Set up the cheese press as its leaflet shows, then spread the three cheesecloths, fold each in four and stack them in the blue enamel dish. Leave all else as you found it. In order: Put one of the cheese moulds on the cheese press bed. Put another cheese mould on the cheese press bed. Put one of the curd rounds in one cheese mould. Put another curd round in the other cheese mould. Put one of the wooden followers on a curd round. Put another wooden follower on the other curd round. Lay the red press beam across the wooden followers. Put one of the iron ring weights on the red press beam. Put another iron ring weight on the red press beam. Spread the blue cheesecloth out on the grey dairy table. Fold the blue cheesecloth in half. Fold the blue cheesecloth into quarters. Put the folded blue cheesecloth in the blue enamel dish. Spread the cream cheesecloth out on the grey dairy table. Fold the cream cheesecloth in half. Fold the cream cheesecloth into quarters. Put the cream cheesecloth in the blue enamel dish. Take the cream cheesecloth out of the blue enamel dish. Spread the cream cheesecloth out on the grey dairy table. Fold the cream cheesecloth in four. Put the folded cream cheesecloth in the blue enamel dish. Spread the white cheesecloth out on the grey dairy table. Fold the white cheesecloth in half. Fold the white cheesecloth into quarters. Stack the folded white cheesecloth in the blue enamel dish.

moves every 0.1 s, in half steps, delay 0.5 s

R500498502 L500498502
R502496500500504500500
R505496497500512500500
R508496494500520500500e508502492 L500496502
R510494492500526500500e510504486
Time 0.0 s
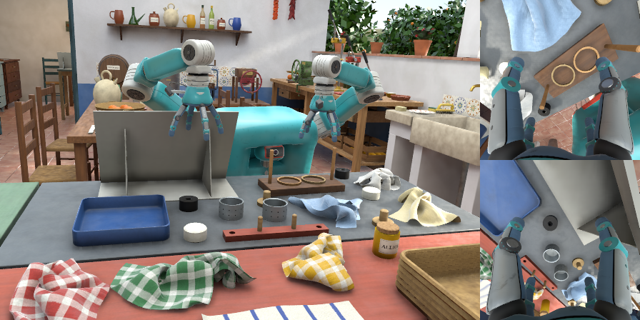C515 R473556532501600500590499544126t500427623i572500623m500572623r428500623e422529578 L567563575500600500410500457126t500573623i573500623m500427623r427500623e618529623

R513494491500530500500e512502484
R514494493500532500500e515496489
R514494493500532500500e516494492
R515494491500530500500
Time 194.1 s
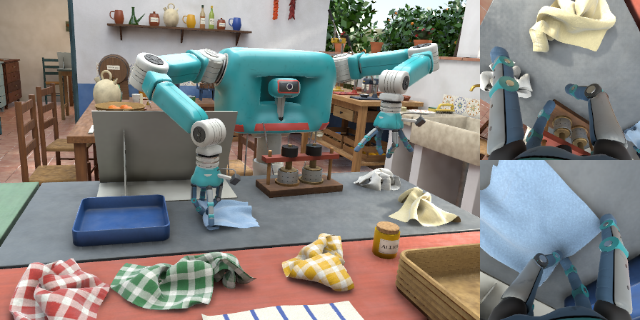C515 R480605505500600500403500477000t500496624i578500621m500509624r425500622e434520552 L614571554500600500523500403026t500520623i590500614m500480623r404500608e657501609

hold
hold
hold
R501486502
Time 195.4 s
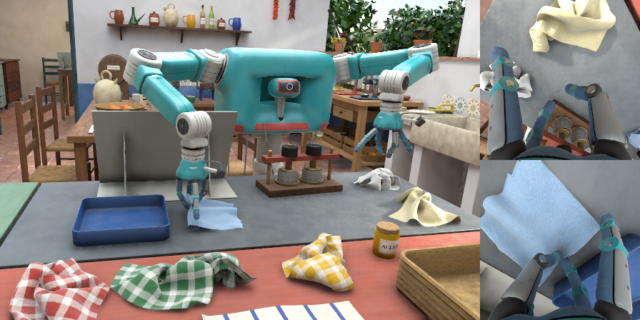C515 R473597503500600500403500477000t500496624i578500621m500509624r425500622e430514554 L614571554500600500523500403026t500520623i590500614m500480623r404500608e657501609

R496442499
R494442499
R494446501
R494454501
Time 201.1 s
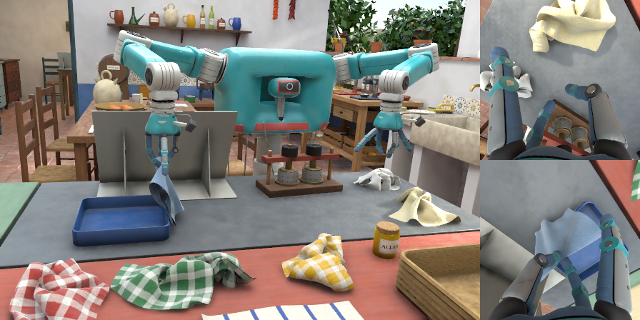C515 R452571498500600500403500477000t500496624i578500621m500509624r425500622e421504562 L614571554500600500523500403026t500520623i590500614m500480623r404500608e657501609

R461526492499500504500
R463528493499500504500
R464530495499500506500
R467532494497500505500
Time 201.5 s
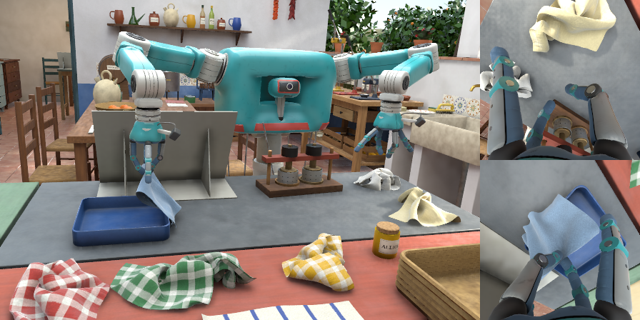C515 R443576495497600499403497477000t500496624i578500621m500509624r425500622e420506562 L614571554500600500523500403026t500520623i590500614m500480623r404500608e657501609

R467532494497500505500
R468534494499500506500
R470534495499500506500
R470534495499500506500
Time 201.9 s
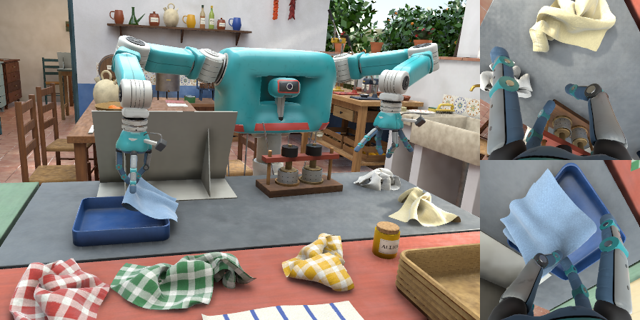C515 R435583494494600499403494477000t500496624i578500621m500509624r425500622e420509562 L614571554500600500523500403026t500520623i590500614m500480623r404500608e657501609

R468534494498500508500
R468534494498498508500
R467534494499500506500
R470530495499500506500
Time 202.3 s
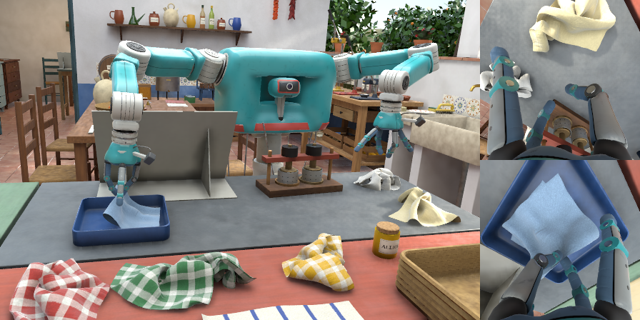C515 R428590492490599498403490477000t500496624i578500621m500509624r425500622e421513560 L614571554500600500523500403026t500520623i590500614m500480623r404500608e657501609

R472526495
R478518497497500503500
R484512498
R492504498500500502500
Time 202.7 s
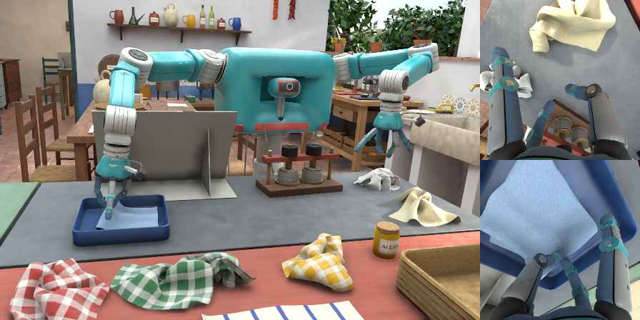C515 R421598490485599497404485477000t500496624i578500621m500509624r425500622e423519559 L614571554500600500523500403026t500520623i590500614m500480623r404500608e657501609

hold
R500498502
hold
hold
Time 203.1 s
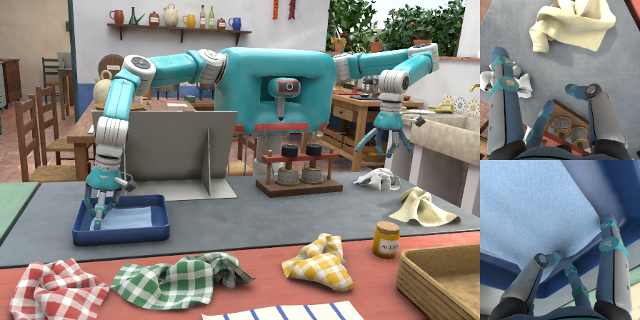C515 R415604489482598496404482477000t500497624i578500621m500509624r425500622e425523558 L614571554500600500523500403026t500520623i590500614m500480623r404500608e657501609

hold
hold
Rt500519484m500470476
Rt500494498m500502498
Rt500490499m500507500
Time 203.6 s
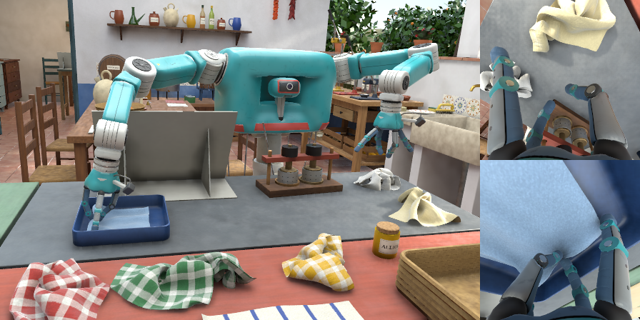C515 R415605489482598496404481477000t500497624i578500621m500509624r425500622e425523558 L614571554500600500523500403026t500520623i590500614m500480623r404500608e657501609

Rt500489499m500508500
Rt500488502m500509501
Rt500492501m500507500
hold
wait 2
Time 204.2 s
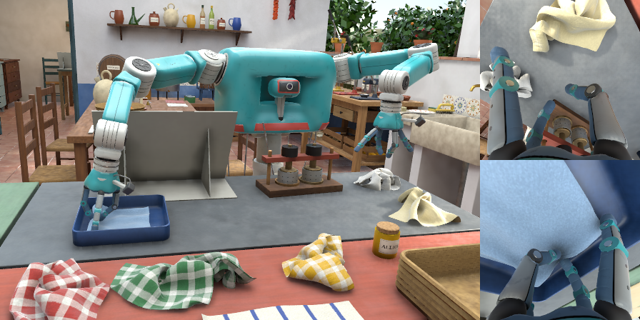C515 R415605489482598496404481477011t500488622i578500621m500513623r425500622e425523558 L614571554500600500523500403026t500520623i590500614m500480623r404500608e657501609

hold
hold
R501482502
R504466501
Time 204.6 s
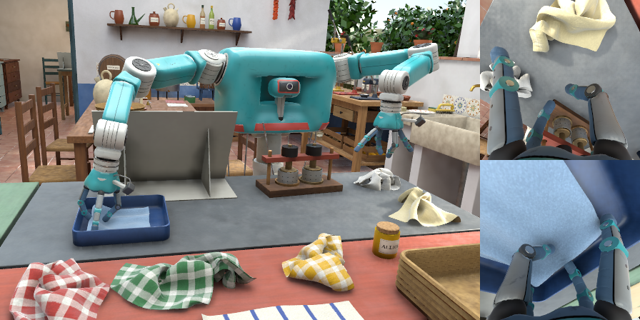C515 R415605489482598496404481477025t500480623i578500621m500519623r425500622e425523558 L614571554500600500523500403026t500520623i590500614m500480623r404500608e657501609

R508450502500500498500
R511442505501500496500
R521440507501500496500
R531444510501500494500
R537450509502500492500
R541454510502500492500
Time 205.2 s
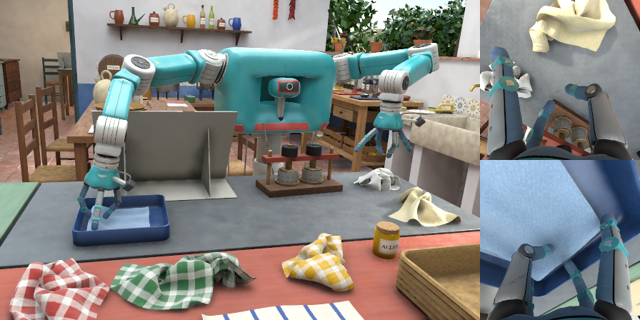C515 R415600489482598496404481477026t500480623i578500621m500519623r425500622e424519559 L614571554500600500523500403026t500520623i590500614m500480623r404500608e657501609

R542454512502500492500
R542454512502500492500
R538458511502500492500
R535462509502500492500e501476502
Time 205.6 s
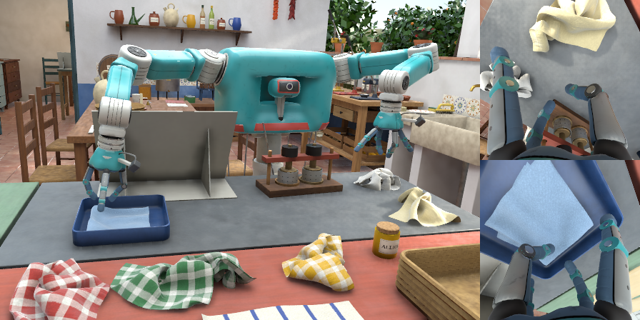C515 R421589490485599497404485477026t500480623i578500621m500519623r425500622e421512561 L614571554500600500523500403026t500520623i590500614m500480623r404500608e657501609

R527470509501500494500e502480500
R519478507501500496500
R509488504
hold
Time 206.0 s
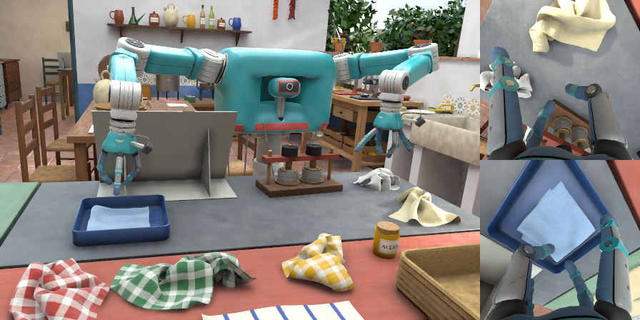C515 R430579492491600498403491477026t500480623i578500621m500519623r425500622e420508562 L614571554500600500523500403026t500520623i590500614m500480623r404500608e657501609

hold
hold
L501506488500494500500
L502514474500486500500
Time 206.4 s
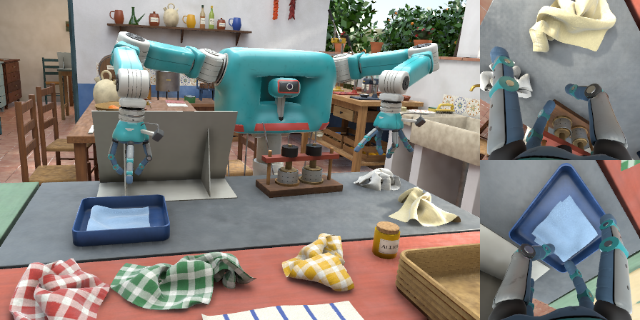C515 R435574494495600499403495476026t500480623i578500621m500519623r425500622e420505563 L614571554500600500523500403026t500520623i590500614m500480623r404500608e657501609

R500498502 L504522458500478500500
L505526448500474500500e468518470
L503528445500472500500
L503528445498470500500
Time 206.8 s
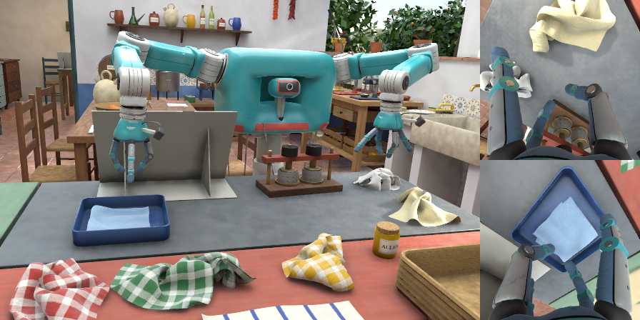C515 R435574494495600499403495476026t500480623i578500621m500519623r425500622e420505563 L614572553500600500525500403026t500520623i590500614m500480623r404500608e657502608

L504530450498470500500
L505528456498472500500
L504536460498476500500
L504546460498480500500
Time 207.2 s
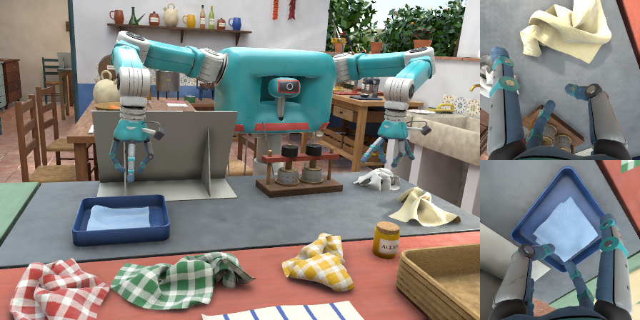C515 R435574494495600499403495476026t500480623i578500621m500519623r425500622e420504563 L614577542500600501542501409026t500520623i590500614m500480623r404500608e650506602

L502554467500486500500
L501556478500490500500
L501548488499494498500
L500534492499496498500
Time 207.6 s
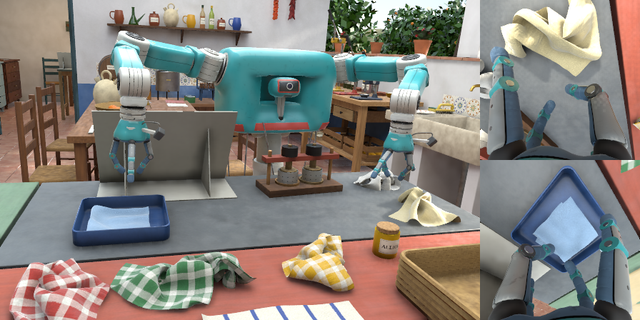C515 R435574494495600499403495476026t500480623i578500621m500519623r425500622e420504563 L615585531500600500560500420026t500520623i590500614m500480623r404500608e642513596

L500516498
hold
hold
L500496502
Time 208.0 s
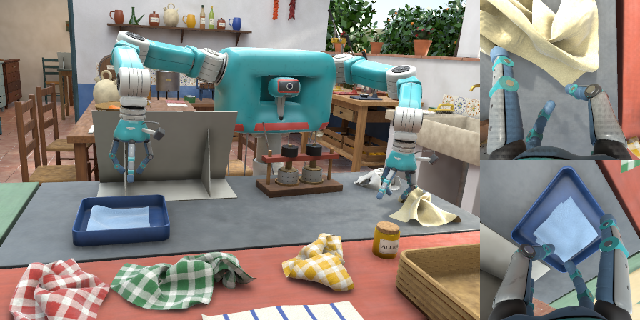C515 R435574494495600499403495476026t500480623i578500621m500519623r425500622e420504563 L616597526500600500567500425026t500520623i590500614m500480623r404500608e634522592

L500498500
L500514500
L500530502
L499538504
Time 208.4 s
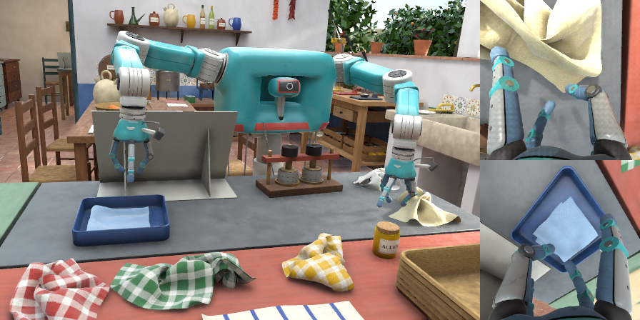C515 R435574494495600499403495476026t500480623i578500621m500519623r425500622e420504563 L616600525500600500567500426026t500520623i590500614m500480623r404500608e633524592

L500536502
L500522502
hold
L500498502
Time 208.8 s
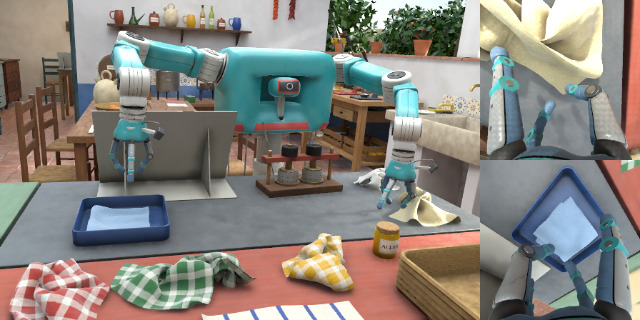C515 R435574494495600499403495476026t500480623i578500621m500519623r425500622e420504563 L616603525500600500567500426026t500520623i590500614m500480623r404500608e631527592

hold
Lt500496500i506500495m500504500
Lm500505500
Lt500495500i506500495m500505500
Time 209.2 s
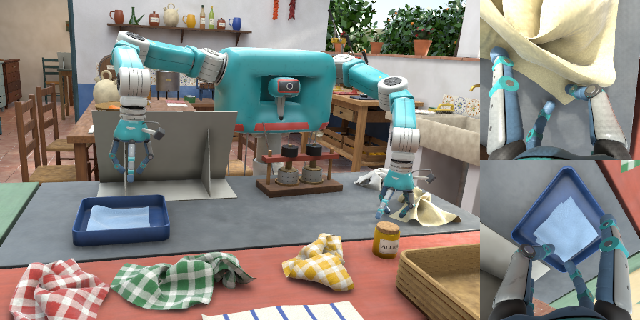C515 R435574494495600499403495476026t500480623i578500621m500519623r425500622e420504563 L616608525500600500567500426026t500520623i590500614m500480623r404500608e629530592

Lt500495500m500505500
Lt500496500m500505500
Lt500495500m500505500
Lt500495500m500506500
Lt500495500m500506500
Lt500495500m500506500
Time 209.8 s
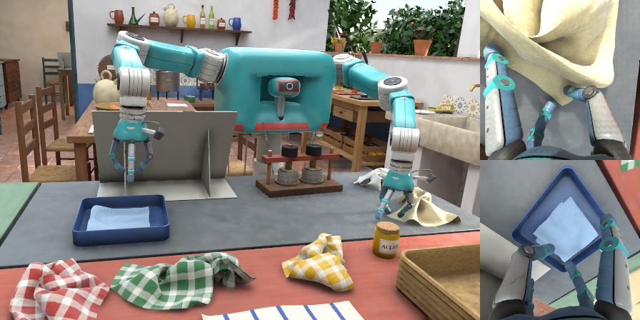C515 R435574494495600499403495476026t500480623i578500621m500519623r425500622e420504563 L616608525500600500567500426017t500515623i595500610m500484623r404500608e629530592

Lt500495500m500507499
Lt500494499m500508500
Lt500493499m500509500
Lt500492496m500515495r500500501
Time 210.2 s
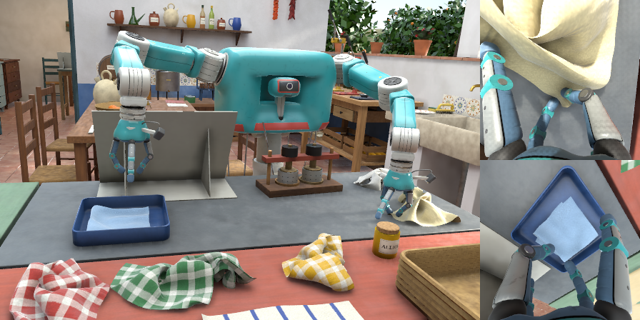C515 R435574494495600499403495476026t500480623i578500621m500519623r425500622e420504563 L616608525500600500567500426007t500509623i596500609m500489624r404500608e629530592

Lt500480487i498500502m500529478r502500502
Lt500470475i495500504m500543459r505500504
Lt500467472i493500506m500545453r505500504
Lm500545454r505500504
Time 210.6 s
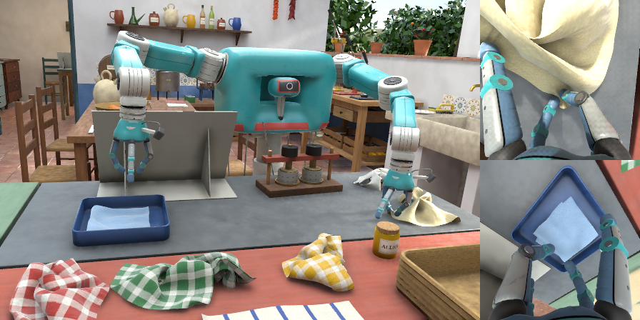C515 R435574494495600499403495476026t500480623i578500621m500519623r425500622e420504563 L616608525500600500567500426001t500506624i596500609m500491626r404500608e629530592

Li495500504r505500504
Li495500504r505500504
Li495500503r506500504
Lr506500504
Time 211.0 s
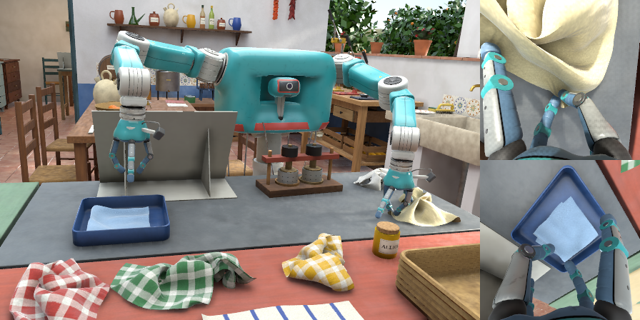C515 R435574494495600499403495476026t500480623i578500621m500519623r425500622e420504563 L616608525500600500567500426000t500505624i593500611m500493626r407500611e629530592

L500502502i498500501r506500504
L496494501i496500502r506500503
L491484502500502500500i495500503r505500503
L487470503500504500500i495500503r504500502
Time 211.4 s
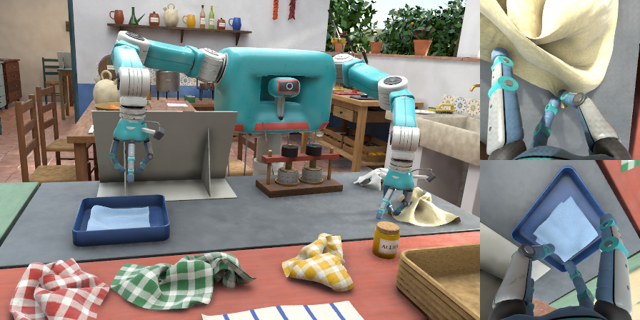C515 R435574494495600499403495476026t500480623i578500621m500519623r425500622e420504563 L616608525500600500567500426000t500505624i587500616m500493626r412500615e629530592

L480462505500506500500i496500502r504500502
L473464508500508500500
L469468509500510500500i498500501
L469474509500510500500i498500501r502500501
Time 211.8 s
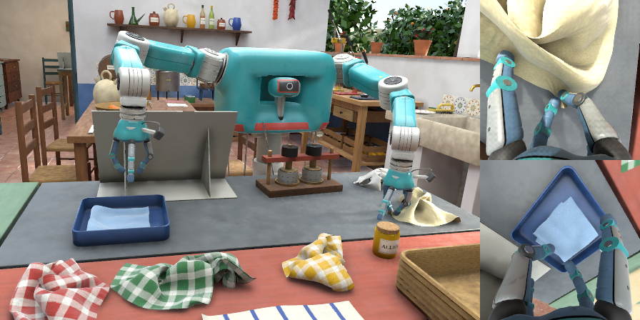C515 R435574494495600499403495476026t500480623i578500621m500519623r425500622e420504563 L615607525500600500567500426000t500505624i583500618m500493626r419500619e630529592

L469478509500508500500i498500501
L476482506500506500500
L484486506500504502500
L491492504i499500500
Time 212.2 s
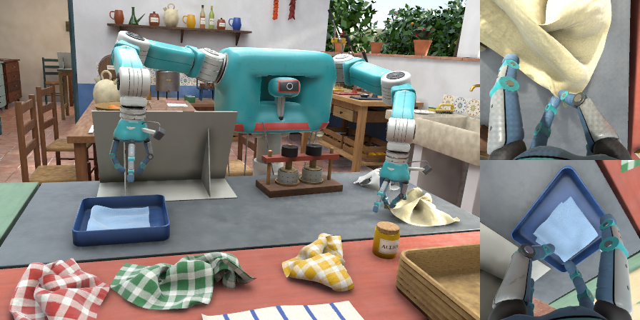C515 R435574494495600499403495476026t500480623i578500621m500519623r425500622e420504563 L611600526500600500563500423000t500505624i578500621m500493626r423500621e632524592

hold
Li499500500
hold
L497496503500502500500
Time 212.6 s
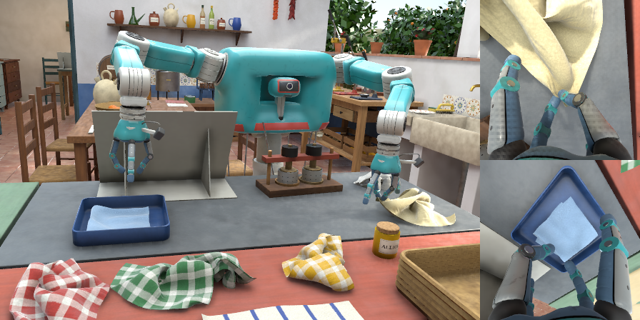C515 R435574494495600499403495476026t500480623i578500621m500519623r425500622e420504563 L605597528500600500559500419000t500505624i577500622m500493626r424500622e632521591

L484496506500504500500
L471496509500506500500
L454494511500510500500
L441494514498512500500
L436494517498512500500
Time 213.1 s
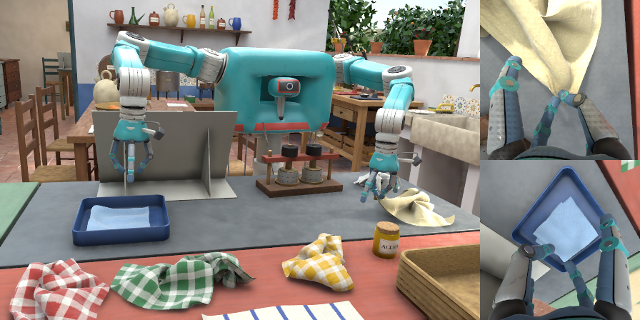C515 R435574494495600499403495476026t500480623i578500621m500519623r425500622e420504563 L604596528499600500558500419000t500505624i575500622m500493626r425500622e632521591

L436496517500512500500
L437498515500512500500
L437500513500512500500
L436504511500512500500
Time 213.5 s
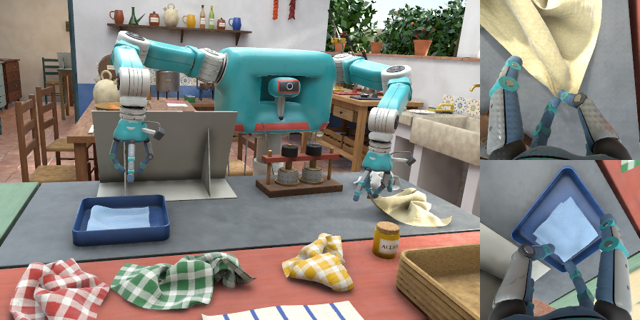C515 R435574494495600499403495476026t500480623i578500621m500519623r425500622e420504563 L597596530499600500553500415000t500505624i575500622m500493626r425500622e629520590

L436506511500512500500
L437508511500512500500
L438510509500510500500
L442510508500510500500
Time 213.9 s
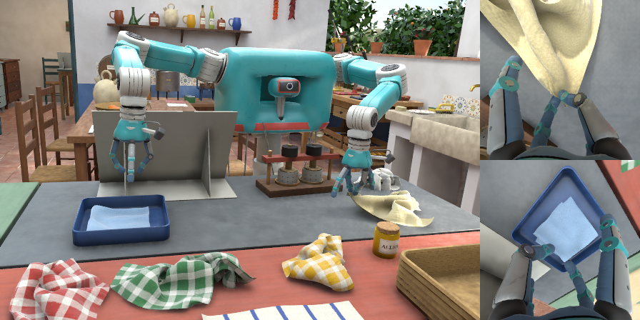C515 R435574494495600499403495476026t500480623i578500621m500519623r425500622e420504563 L583596533500600500546500411000t500505624i575500622m500493626r425500622e623520588

L449510508500508500500
L461506507498506500500
L472504505498504500500
L485500502
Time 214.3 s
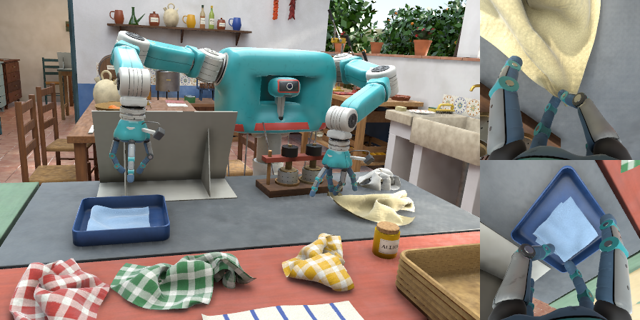C515 R435574494495600499403495476026t500480623i578500621m500519623r425500622e420504563 L570598535500600500538500407000t500505624i575500622m500493626r425500622e613522587

L495498503500502500500
hold
hold
L496512499500492500500
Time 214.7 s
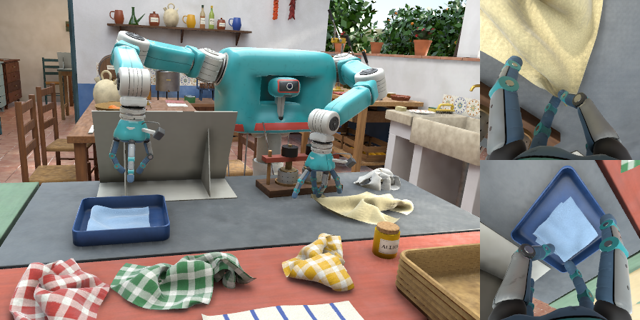C515 R435574494495600499403495476026t500480623i578500621m500519623r425500622e420504563 L560600536500600500533500405000t500505624i575500622m500493626r425500622e607524586

L493526496500484500500
L493534496500482500500
L493530494500482500500
L497516497
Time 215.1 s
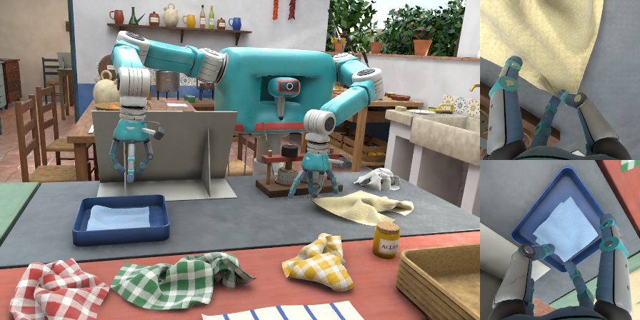C515 R435574494495600499403495476026t500480623i578500621m500519623r425500622e420504563 L559600537500600500532500405000t500505624i575500622m500493626r425500622e606524586

L498504501
hold
hold
Lt500469473m500544456
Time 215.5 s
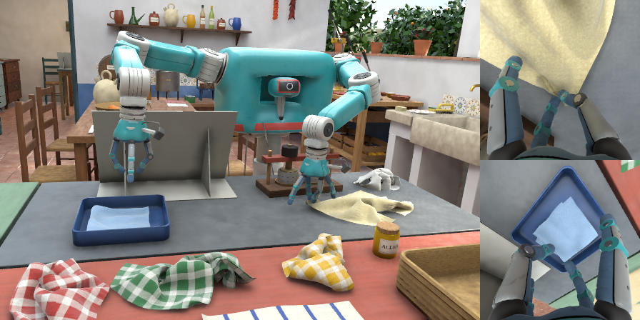C515 R435574494495600499403495476026t500480623i578500621m500519623r425500622e420504563 L558606535500600500542500409000t500505624i575500622m500493626r425500622e601529587

Lt500478482i506500497m500535469r495500497
Lt500498494i512500494m500510489r486500492
Lt500513499i518500489m500489497r486500492
Lt500516500m500486497r489500493
Lt500517501i510500492m500483499r490500492
Lt500507501i506500495m500491501
